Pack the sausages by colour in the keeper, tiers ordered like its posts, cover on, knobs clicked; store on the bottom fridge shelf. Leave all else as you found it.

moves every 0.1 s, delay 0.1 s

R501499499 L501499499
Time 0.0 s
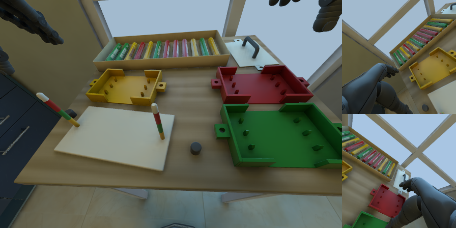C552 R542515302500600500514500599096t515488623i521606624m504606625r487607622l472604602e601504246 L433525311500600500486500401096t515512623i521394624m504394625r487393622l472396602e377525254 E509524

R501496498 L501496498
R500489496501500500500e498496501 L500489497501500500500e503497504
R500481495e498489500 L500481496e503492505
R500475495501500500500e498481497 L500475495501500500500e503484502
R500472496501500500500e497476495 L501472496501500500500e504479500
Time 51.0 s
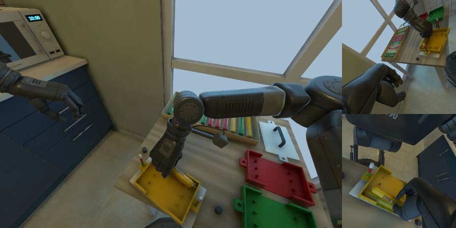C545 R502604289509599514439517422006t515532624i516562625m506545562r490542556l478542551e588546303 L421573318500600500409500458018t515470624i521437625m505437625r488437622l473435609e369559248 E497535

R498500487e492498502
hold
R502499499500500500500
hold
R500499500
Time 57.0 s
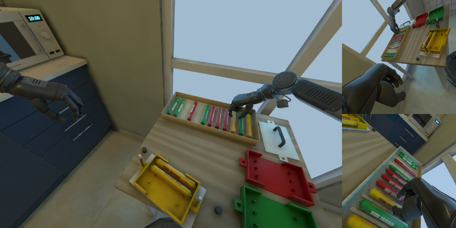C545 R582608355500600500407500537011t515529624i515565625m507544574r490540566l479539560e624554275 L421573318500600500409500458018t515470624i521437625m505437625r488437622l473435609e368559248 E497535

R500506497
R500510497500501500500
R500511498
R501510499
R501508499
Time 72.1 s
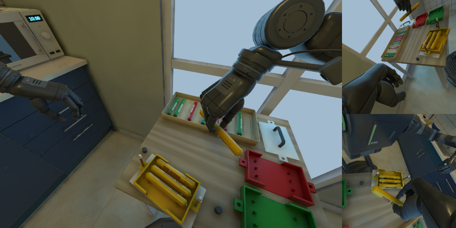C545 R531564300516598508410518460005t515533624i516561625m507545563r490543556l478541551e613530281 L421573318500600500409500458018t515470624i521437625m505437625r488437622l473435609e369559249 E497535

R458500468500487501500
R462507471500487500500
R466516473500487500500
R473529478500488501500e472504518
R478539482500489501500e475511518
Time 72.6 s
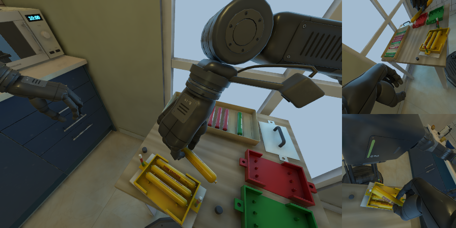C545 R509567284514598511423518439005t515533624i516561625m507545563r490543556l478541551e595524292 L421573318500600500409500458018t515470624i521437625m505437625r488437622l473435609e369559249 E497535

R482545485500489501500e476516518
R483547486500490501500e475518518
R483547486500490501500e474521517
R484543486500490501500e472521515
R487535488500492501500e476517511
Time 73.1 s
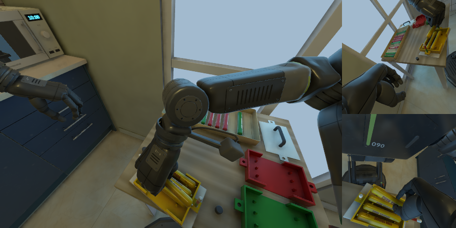C545 R498591276511598514437518424005t515533624i516561625m507545563r490543556l478541551e581532302 L421573318500600500409500458018t515470624i521437625m505437625r488437622l473435609e369559248 E497535

R491525491500494501500e482512507
R496513495
hold
hold
hold
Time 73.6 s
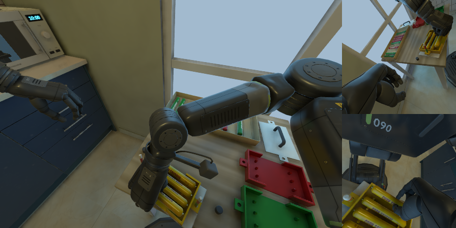C545 R493603273509599514444517419005t515533624i516561625m507545563r490543556l478541551e573538306 L421573318500600500409500458018t515470624i521437625m505437625r488437622l473435609e369559249 E497535

hold
hold
hold
R502499500
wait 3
R501502499
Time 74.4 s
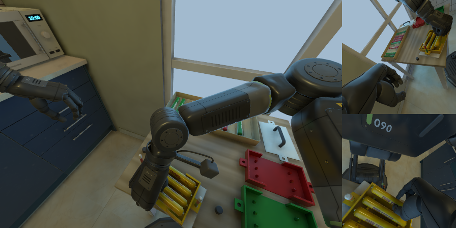C545 R493603273509599514444517419005t515533624i516561625m507545563r490543556l478541551e574538305 L421573318500600500409500458018t515470624i521437625m505437625r488437622l473435609e369559249 E497535

R501505498
R501509498501500501500
R501511499
R501511499
R501511499
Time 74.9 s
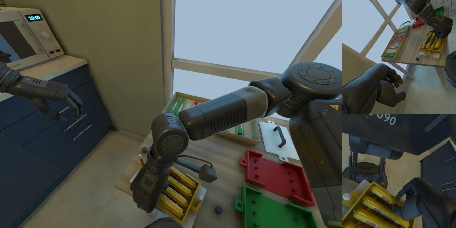C545 R493607273508599515444517419005t515533624i516561625m507545563r490543556l478541551e573540306 L421573318500600500409500458018t515470624i521437625m505437625r488437622l473435609e369559249 E497535

R501509499
R501507500t503513497
hold
R501500499
Rt501512496i501489496
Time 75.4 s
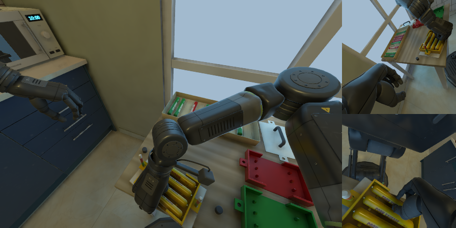C545 R493612273508599515444517419005t516533624i516561625m507545563r490543556l478541551e573543307 L421573318500600500409500458018t515470624i521437625m505437625r488437622l473435609e369559249 E497535

Rt501510497i501490497
Rt501508497i501492497
Le499493497
Rt501508498i501492498 Le498489495
Rt501511497i501490497 Le498488494
Rt502513496i502488496 Le499489496
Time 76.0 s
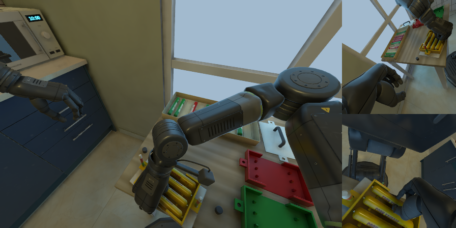C545 R493612273508599515444517419006t516533624i516561625m507545563r490543556l478541551e573543307 L421573318500600500409500458018t515470624i521437625m505437625r488437622l473435609e369556247 E497535

Le499490496
Le499490496
Le499488495
Rt501513496i502488496 Le499489495
hold
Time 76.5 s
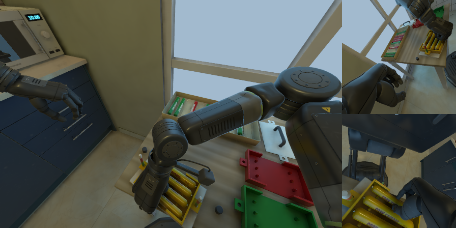C545 R493612272508599515444517419005t516533624i516561625m507545563r490543556l478541551e573542306 L421573318500600500409500458018t515470624i521437625m505437625r488437622l473435609e368550245 E497535

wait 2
Rt501507498i501493498
Rt500501500i500499500
Rt500499500i500501500
Rt500498500i500501500
Ri500501500
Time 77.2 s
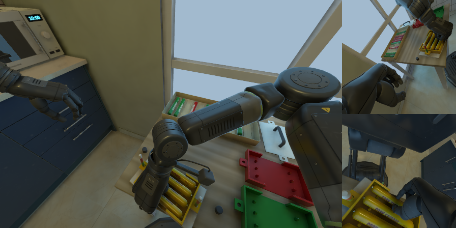C545 R493612273508599515444517419006t516532624i516562625m507545563r490543556l478541551e573543307 L421573318500600500409500458018t515470624i521437625m505437625r488437622l473435609e368549244 E497535

Rt500498500i500501500m500500501r500500501l500500501
Rt500497500m500499505r500500503l500500503
hold
Rm500499503r500499502
Rm500500501r500499501l500499501
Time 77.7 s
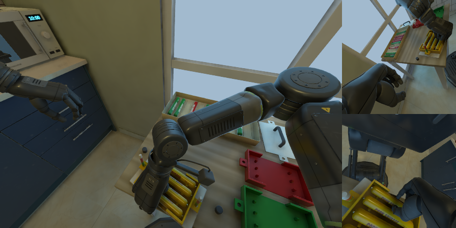C545 R493612273508599515444517419009t516530624i516564625m507544567r490543558l478541553e573543307 L421573318500600500409500458018t515470624i521437625m505437625r488437622l473435609e368549244 E497535

R502496500t499498500m500500501r500499501 L506499498500501500500
R503488502500501500500r500499501 L516499494500503499500
R508481506500503501500t500499500l501499501 L529498490500505498500
R517477513499508501500i499501500m500500502r500500502l501499503e529489491 L541498486500508498500
R527477521499512501500m500499503r500500503l501499503e541489485 L549499484500509497500e504495513
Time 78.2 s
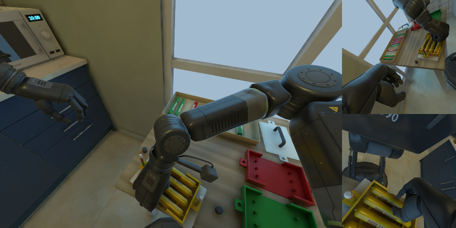C545 R495608274508599515442517420011t515528624i516564625m507544568r490541560l478540555e576541306 L428573316502600500408502462018t515470624i521437625m505437625r488437622l473435609e369549246 E497535

R534480528499515502500m500500505r500501503e549495480 L551499483500510497500e506495516
R538482532499518502500t499500500m500499503r500500502l500500502e553500475 L552498482500510496500e507494519
R539483533499518502500m500500502r500500502l500500502e550503473 L552499483500510496500
R539482534499518502500m499501502e544502471 L551499483500510496500
R539483533499518502500r500499502e539502470 L551500482500509496500
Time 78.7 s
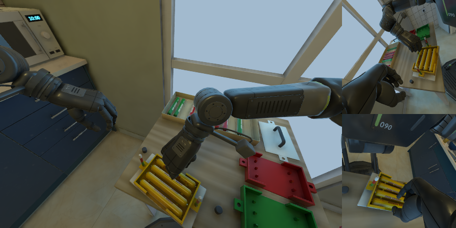C545 R512597289508599510421512440011t515528624i515565625m507543573r490541564l479539559e602539294 L455573307507600499402507480018t515470624i521437625m505437625r488437622l473435609e372546255 E497535

R539483533499518502500m500501501 L551501482500509496500
R539483533500519502500 L550506483500510496500
R539484533499519502500 L549511484500510496500
R538483533499518502500 L547515484500509497500e524501531
R538483533499518501500e515500480 L547518484500509497500e527501531
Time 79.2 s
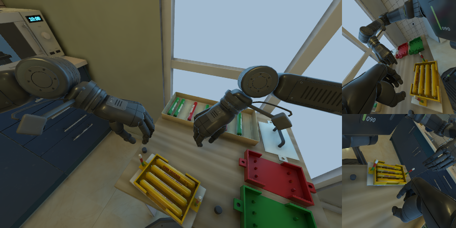C545 R533589308506600505405507471012t515528624i515565625m507544574r490540566l479539559e620542278 L482576298514599497401513498018t515470624i521437625m505437625r488437622l473435609e382545272 E497535

R538483533499518501500e512499483 L546520484500509496500e531505531
R538482533500518502500e510500485 L547520483500510496500e533507531
R538484532500518502500e507501489 L547520484500510496500e538510531
R538483532499518502500e505499492 L546519485500509496500e539511528
R537483532499518502500 L546520484500509496500e542512526
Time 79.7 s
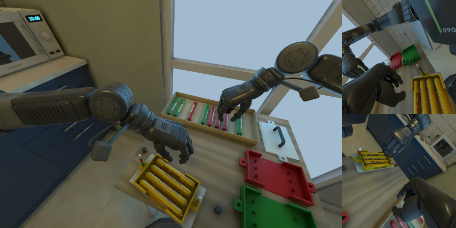C545 R554580326503600502400503504012t515528624i515565625m507544574r490540566l479539559e626542269 L508587289518598493403519516018t515470624i521437625m505437625r488437622l473435609e399547288 E497535

R532484528500516501500 L546520484500509496500e544514523
R525488522500513501500 L546520484500509496500e546517520
R516491514500508500500 L546520484500509496500e547518517
R506496506500504500500 L546520484500509496500e548521513
R500498501 L545519485500509496500e548523509
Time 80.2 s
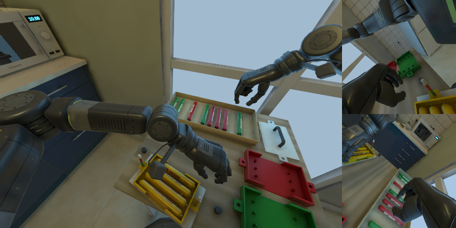C545 R570573339500600500405500530012t515528624i515565625m507544574r490540566l479539559e626541267 L534598281523597489409525532018t515470624i521437625m505437625r488437622l473435609e424555300 E497535

L544519485501509496500e549524505
L539517486501508497500e543523501
L532512489500507497500e535518498
L520507492500504498500e523512498
L508504496e510507499
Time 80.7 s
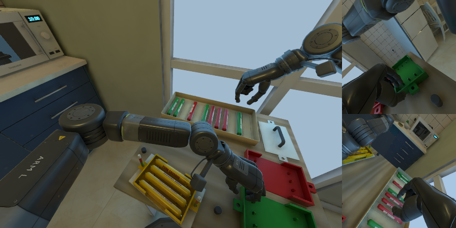C545 R570573340500600500405500531012t515528624i515565625m507544574r490540566l479539559e626541267 L555607274526596485416530545018t515470624i521437625m505437625r488437622l473435609e448566302 E497535

L500500499500500499500e502502500
hold
hold
hold
hold
R498498498 L498499499
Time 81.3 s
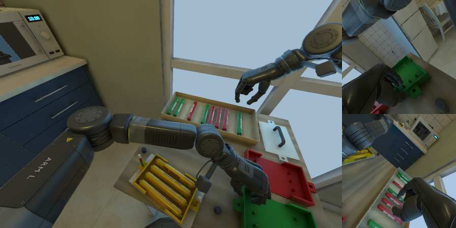C545 R570573340500600500405500531012t515528624i515565625m507544574r490540566l479539559e626541268 L559609273527595484417531547018t515470624i521437625m505437625r488437622l473435609e450568302 E497535

hold
hold
R499499499
L499499500
hold
L499502499
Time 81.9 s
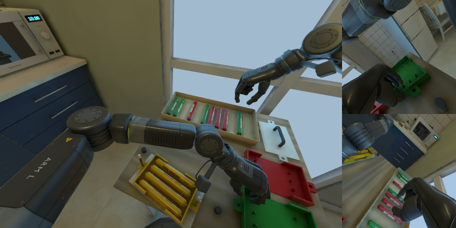C545 R570573340500600500405500531012t515528624i515565625m507544574r490540566l479539559e626541267 L558609273527595484417531547018t515470624i521437625m505437625r488437622l473435609e450568302 E497535

L499505498
L499508499
L499510499501500500500e501513498
L499510499e501515497
L499507499e501513497
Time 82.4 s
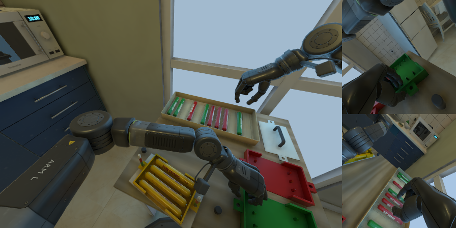C545 R570573340500600500405500531012t515528624i515565625m507544574r490540566l479539559e626541267 L558613272527595485417531547018t515470624i521437625m505437625r488437622l473435609e449571302 E497535

L499503499
hold
hold
Lt500498500i500502500m499502500r500502500l500502500
Lt500495500i500505500m499505500r500505500l500505500
Lt500495500
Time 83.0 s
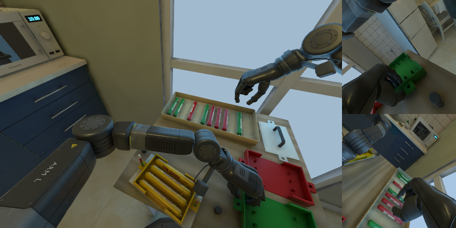C545 R570573340500600500405500531012t515528624i515565625m507544574r490540566l479539559e626541267 L558615273527595485417531547016t515469624i521438625m504438625r488438622l473436609e449575301 E497535

Lt500495500i500505500m500505500r500505500l500505500
Lt500496500i500505500m500505500r500505500l500505500
Lt500496500i500505500m500505500r500505500l500505500
Li500506500m500505500r500505500l500505500
Lt501490497i500506498m501502499r500506500l500505500
